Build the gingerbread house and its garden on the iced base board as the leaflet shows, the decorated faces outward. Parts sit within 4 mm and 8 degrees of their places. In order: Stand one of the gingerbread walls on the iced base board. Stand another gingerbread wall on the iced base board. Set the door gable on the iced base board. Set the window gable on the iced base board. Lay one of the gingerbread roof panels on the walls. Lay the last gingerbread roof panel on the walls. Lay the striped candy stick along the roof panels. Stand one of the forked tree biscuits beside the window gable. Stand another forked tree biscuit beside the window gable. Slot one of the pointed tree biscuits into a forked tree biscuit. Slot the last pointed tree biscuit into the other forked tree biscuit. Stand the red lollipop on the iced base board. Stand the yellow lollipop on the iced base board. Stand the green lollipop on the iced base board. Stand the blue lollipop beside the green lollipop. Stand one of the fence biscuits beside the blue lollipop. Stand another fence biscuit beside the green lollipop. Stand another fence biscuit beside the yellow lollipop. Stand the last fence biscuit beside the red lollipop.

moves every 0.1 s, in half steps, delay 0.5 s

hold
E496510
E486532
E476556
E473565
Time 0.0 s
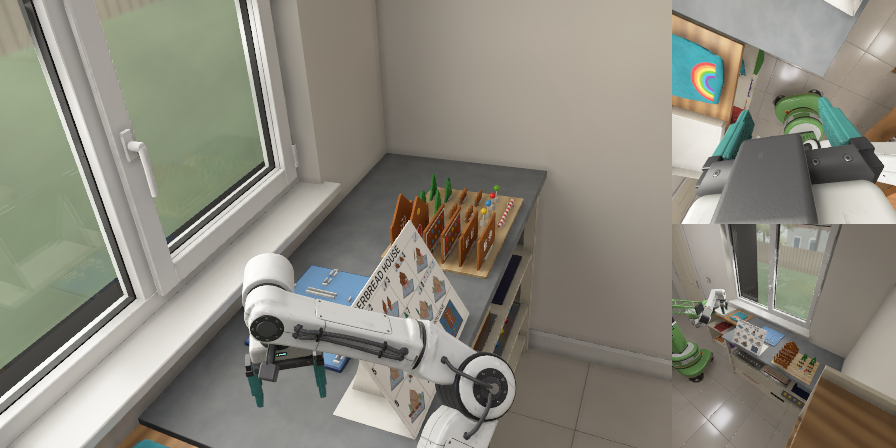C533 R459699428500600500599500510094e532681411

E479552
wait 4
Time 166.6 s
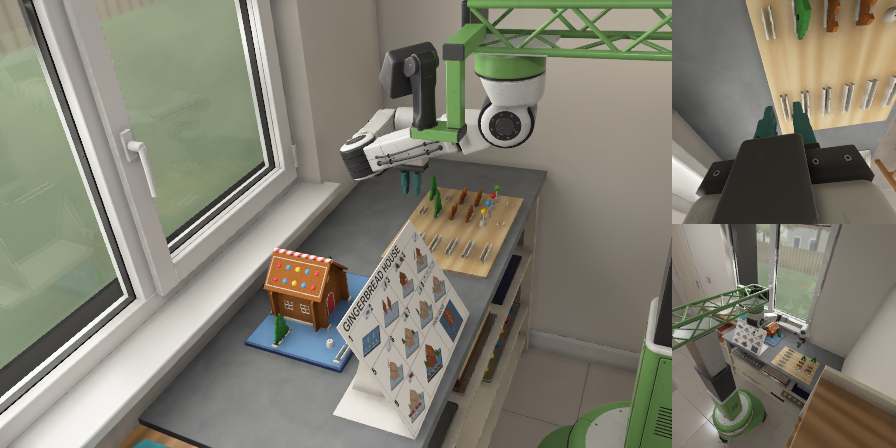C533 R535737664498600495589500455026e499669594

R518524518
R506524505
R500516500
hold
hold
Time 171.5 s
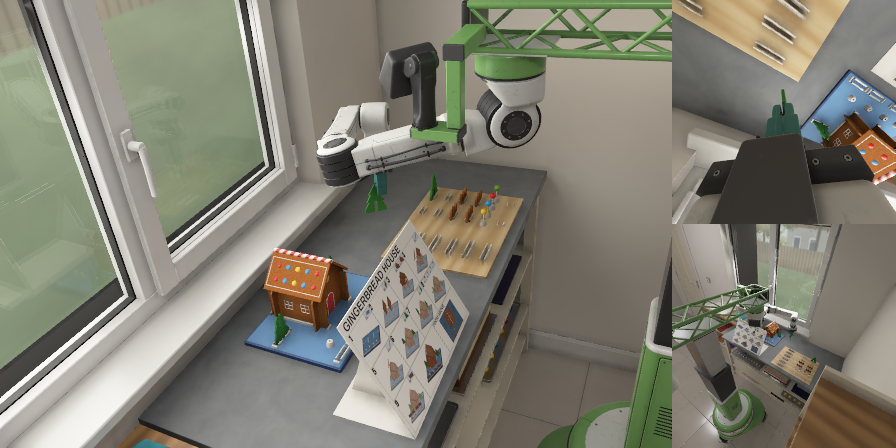C533 R507720635500600500518500402004e486655558

R429500431500538500500
R434506433500536500500
R440516440500534500500
R456536457500524500500
R473552474499514502500
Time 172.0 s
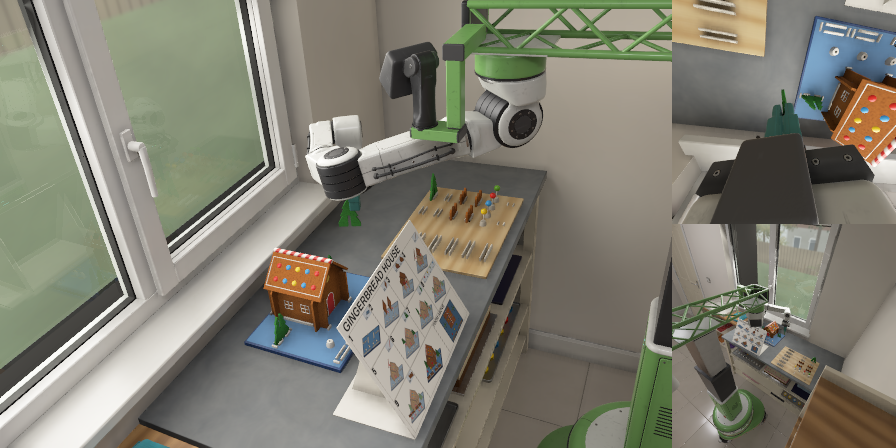C533 R485720614499600500479500402004e487650532

R488548488
R497534496500502500500
R500516500e499502502
hold
hold
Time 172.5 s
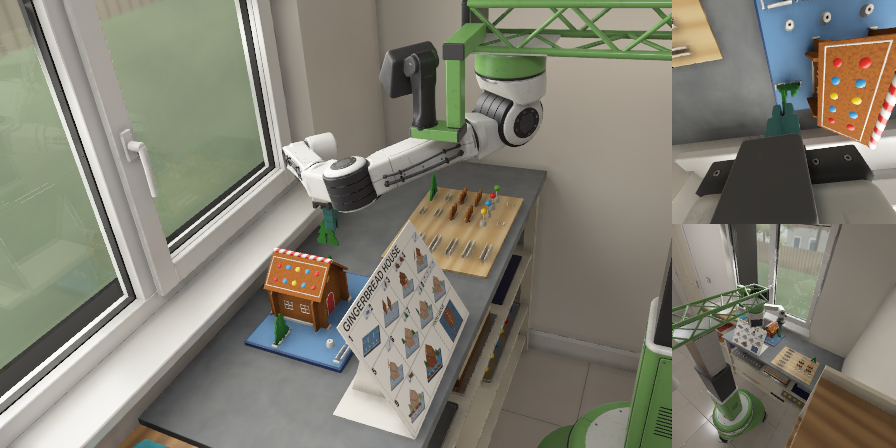C533 R472726601500600500456500410004e491651522

hold
R500502500
R500504500
R500506500
R500508500
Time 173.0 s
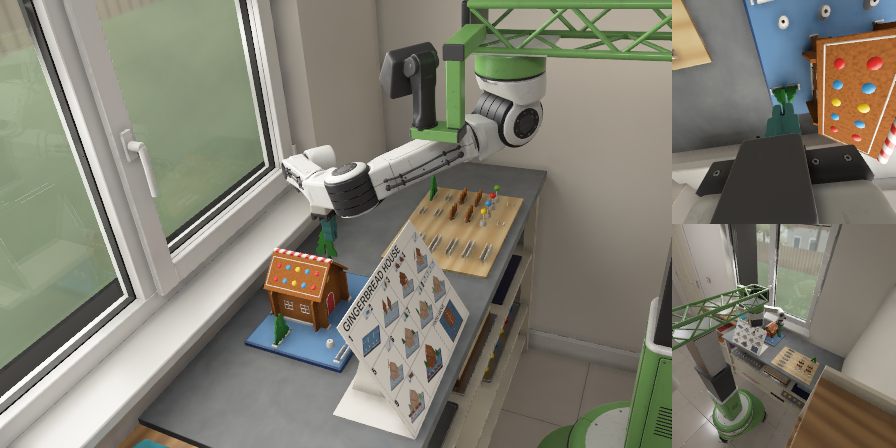C533 R471732600500600500455500411004e491654522

R502510501
R502510501
R500510500
R500510500
R500510500
R500510500
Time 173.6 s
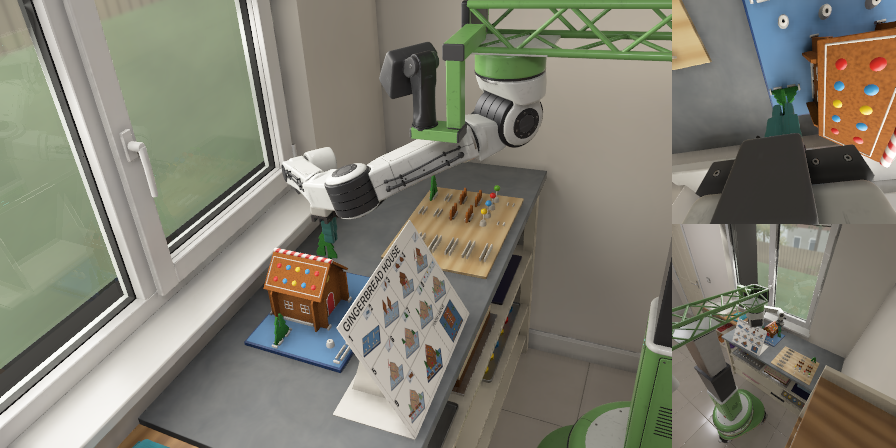C533 R471734600500600500455500411004e491655523

R500510500
R500510500
R500510500
R500510500
R502510501
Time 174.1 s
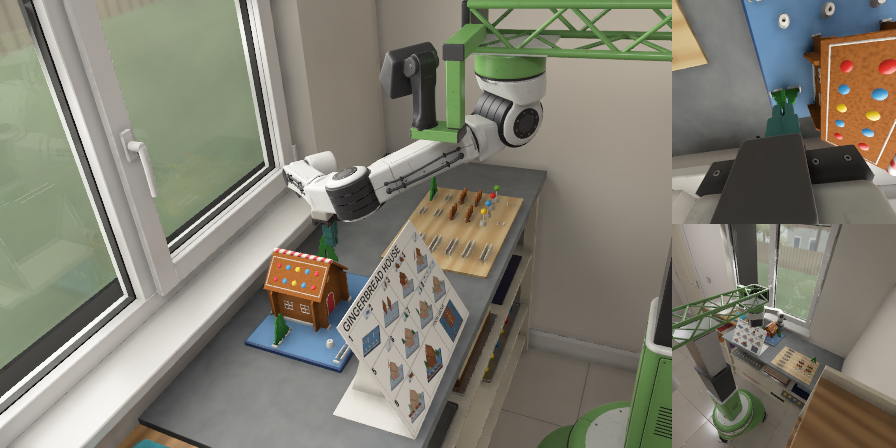C533 R471737600500600500455500411004e492657523

R502510501
R500510500
R500510500
R500510500
R501510498
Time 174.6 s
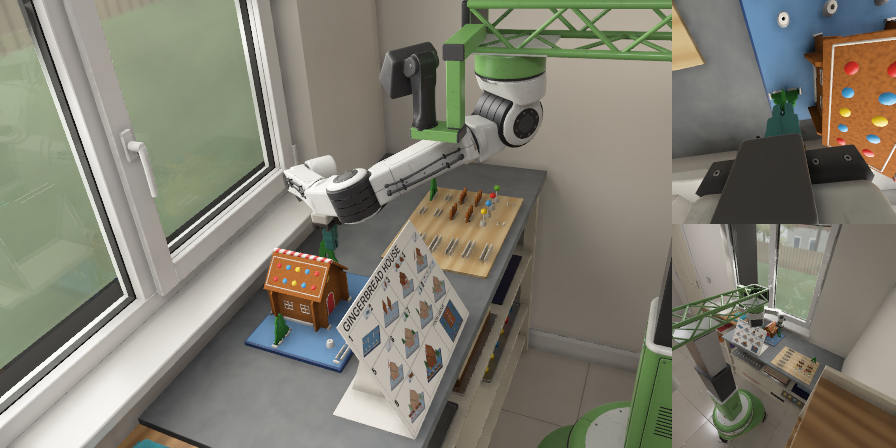C533 R471740600500600500455500411004e492659524

R501510498
R500510500
R500510500
R502510501
R502510501
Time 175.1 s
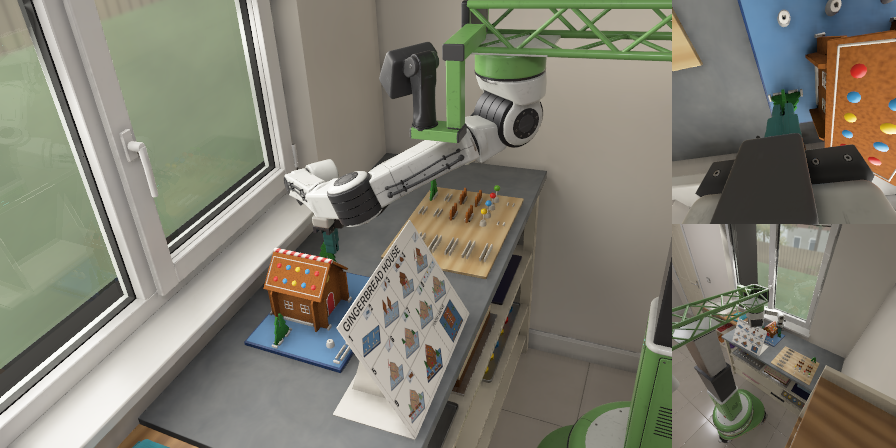C533 R471742601500600500455500411004e492660524

R500510500
R500510500
R500510500
R500510500
R500510500
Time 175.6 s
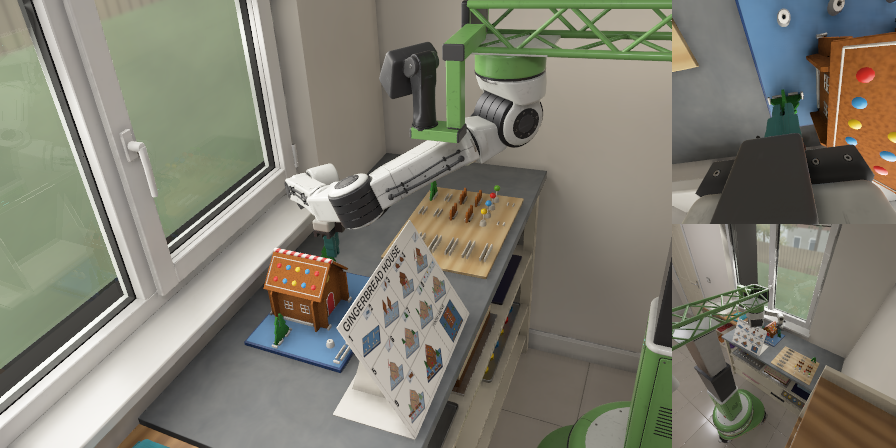C533 R471745600500600500455500411004e493662524

R500510500
R500512500
R502510501
R502510501
R500510500
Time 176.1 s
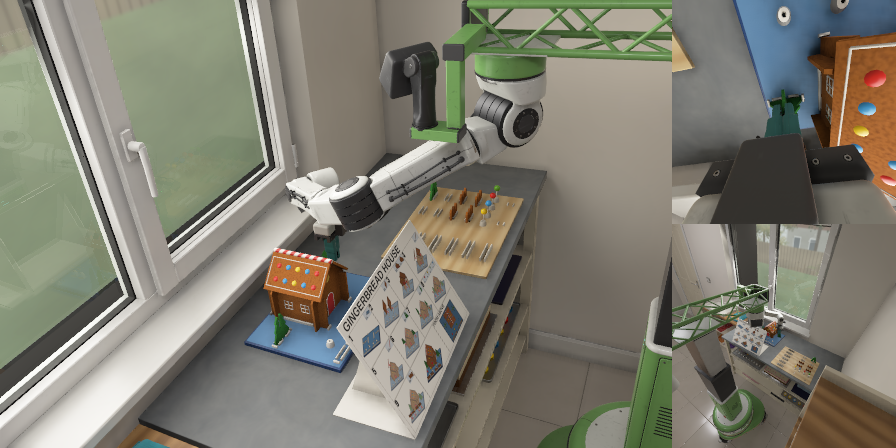C533 R471749600500600500455500411004e493664525

R500510500
R500506500
hold
hold
R500500500500500500514
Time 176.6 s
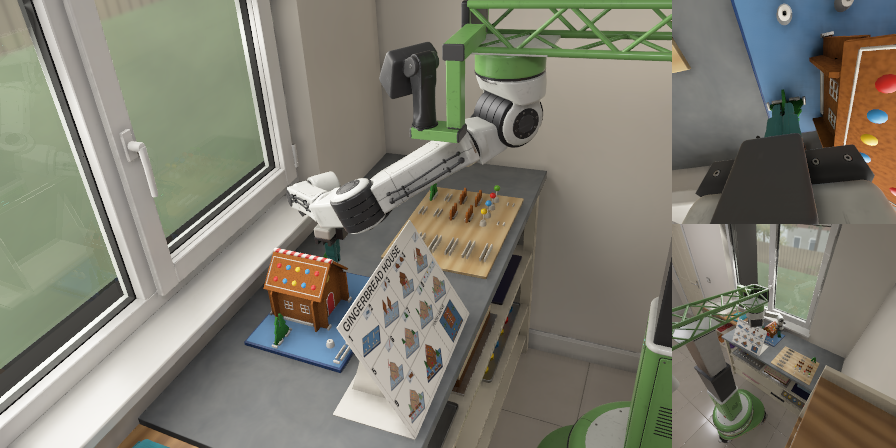C533 R471752601500600500455500411004e493666526

hold
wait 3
R501500498
hold
R500500500
hold
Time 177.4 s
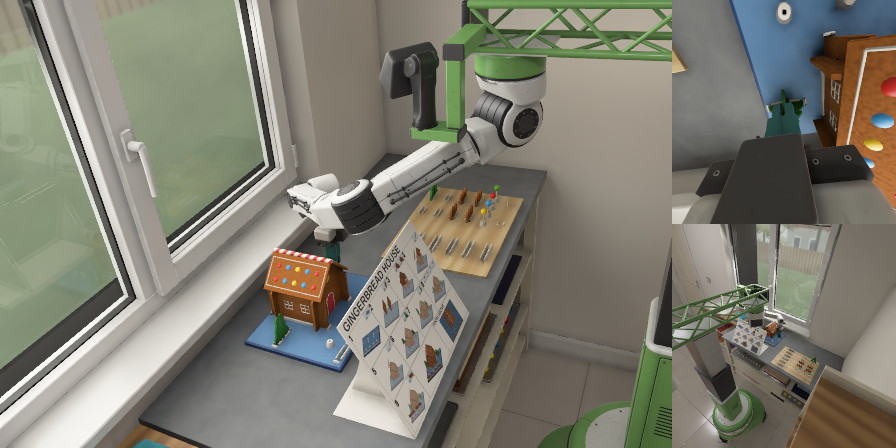C533 R471753601500600500455500411005e494666526

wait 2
R500472500
R502444501500500500508e492464489
R505430504e489456490
R510434511500496500500e490464497
R525452532500486500500e489478515
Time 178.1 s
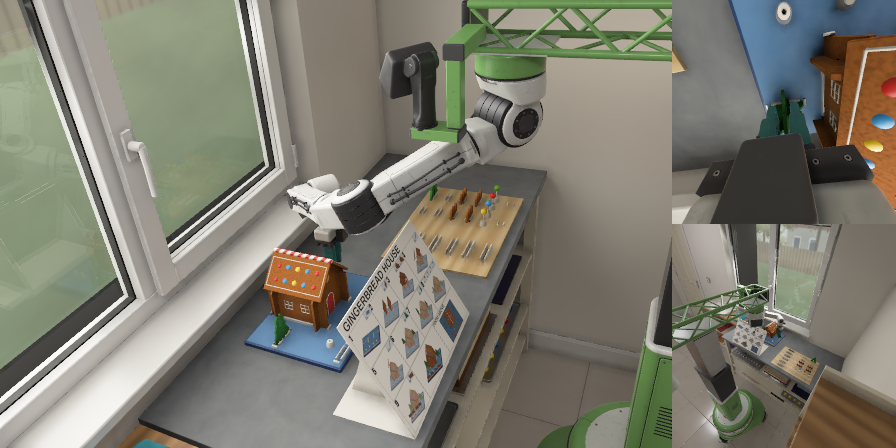C533 R471753600500600500455500411018e494666526

R541474553500478500500
R556492573500472500500
R562498583500468500500
R567500587500466500500
R567500587500466500500e491516584
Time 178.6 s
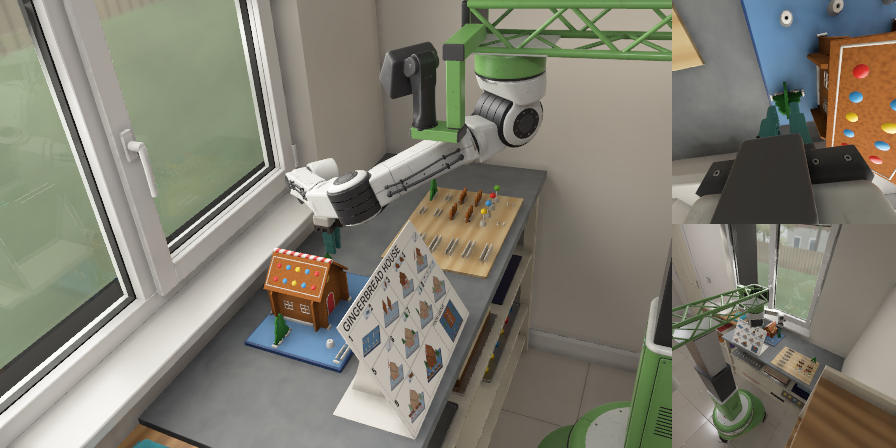C533 R472740602499600500456500410018e492659524

R567500587500466500500e494514586
R565498587500466500500e500516589
R565498587501464498500e506520589
R567500587500464500500e511518592
R567500587500466500500e517518595
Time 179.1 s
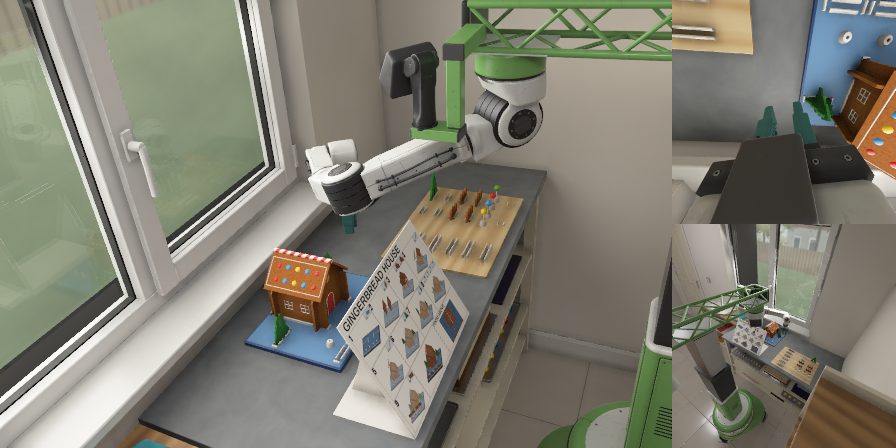C533 R486737620499600500481500402026e489662539

R567500587500466500500e521514594
R565500587502466501500e526512594
R565500587502466501500e531510592
R565498587500466500500e538510591
R565498587500466500500e543506591
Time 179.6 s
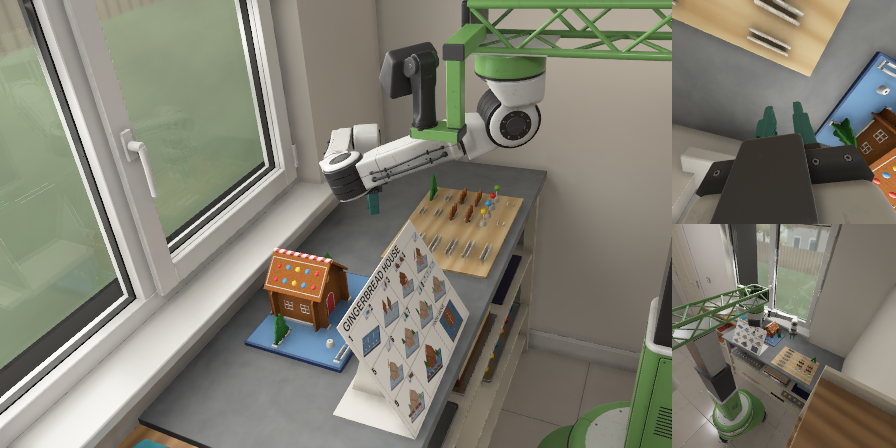C533 R504737644500600500513500401026e489666564

R567500587502466501500e548504590
R567500587502466501500e553500588
R567498587503466499500e559498586
R565498587503464499500e566496585
R565500587500464500500e575492585
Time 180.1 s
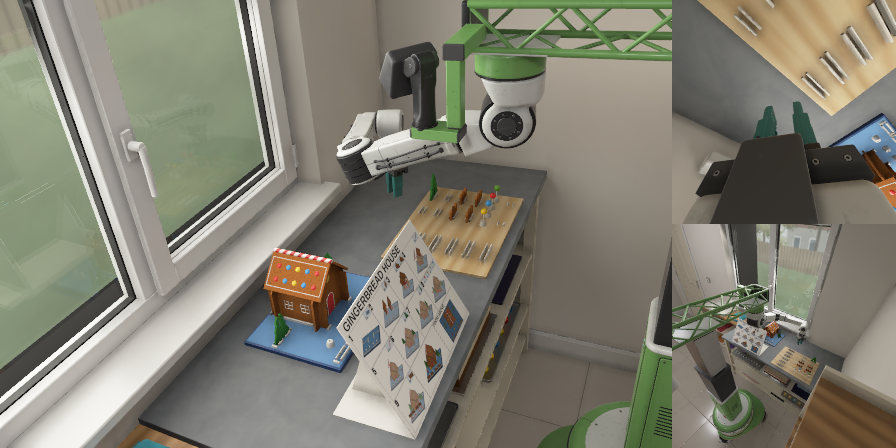C533 R522737667500600499543500410026e497669589

R565500587500466500500e582488584
R566498585502468501500e585486576
R560500579502470501500e589482569
R546508562502476501500
R528516542502484501500
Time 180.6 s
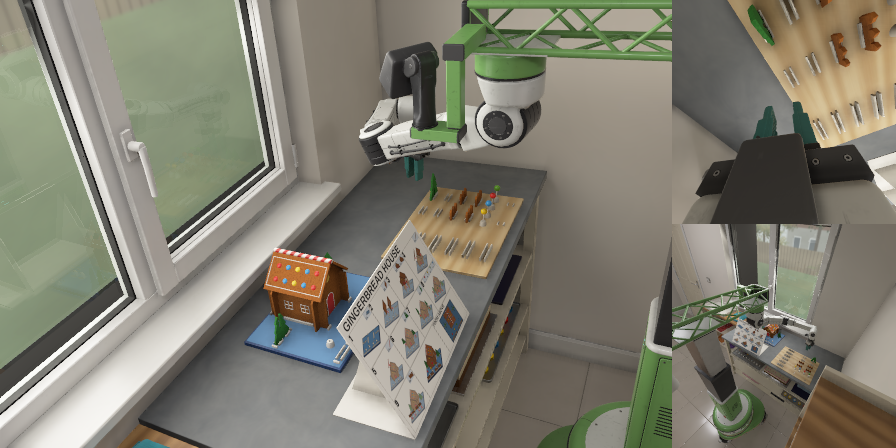C533 R539737690500600500570500429026e513669613

R512524521502492501500
R504524506
R500516500
hold
hold
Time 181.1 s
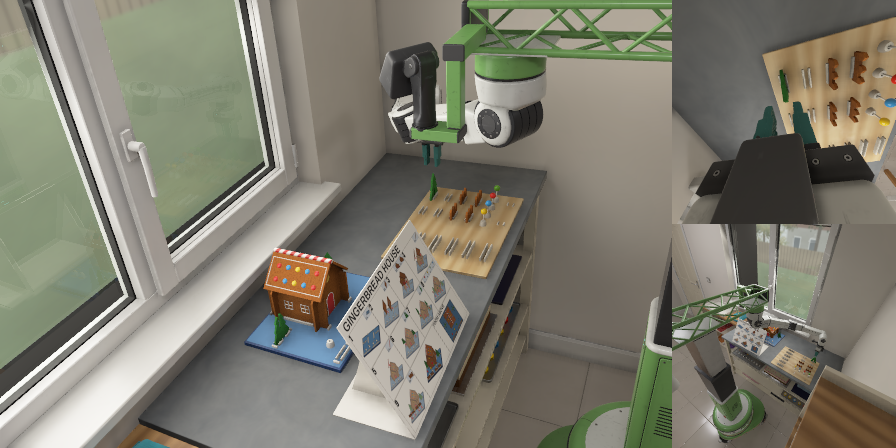C533 R556738712500600499588499452026e539665634

hold
R500514500
R499532502
R500542500
R500542500
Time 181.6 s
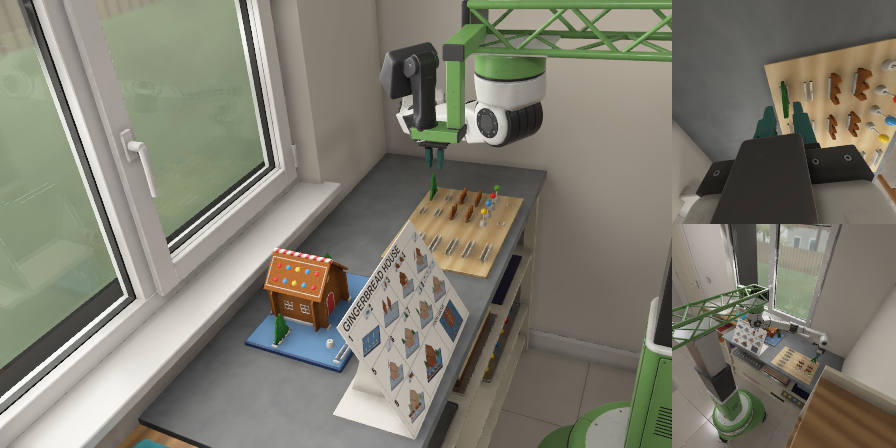C533 R558742714500600500589500454026e541666635

R501534498
R500524500
R500514500
hold
hold
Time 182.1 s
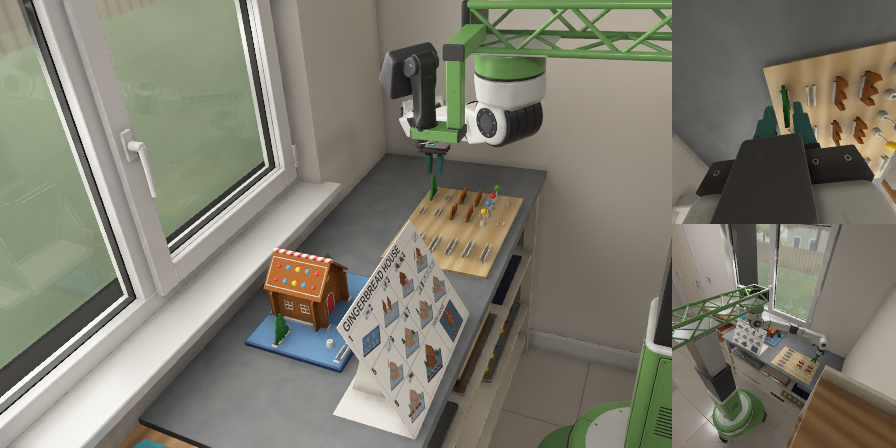C533 R557749714500600500589500454026e544668635

R500498500500500500474
hold
hold
hold
hold
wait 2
